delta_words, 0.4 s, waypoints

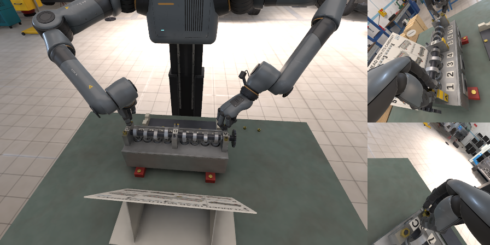R -234 504 544, 1 100 -1, -35 1 94, 19, tips 17 29 124, 25 65 124, 6 64 124, -13 40 66. L 156 503 510, 0 100 0, 90 0 45, 4, tips 16 -35 123, 24 -57 124, 6 -56 124, -13 -42 57. Base. Camera 704, -1 69 72, 100 2 0

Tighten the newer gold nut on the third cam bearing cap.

R right 2 tipnear 1 ccw 50 tipleft 1 open 1t500500500i500500500m500500500r500500499 L up 1 away 1 close 4t502491497i500505498m500505498r500501501 B500500500
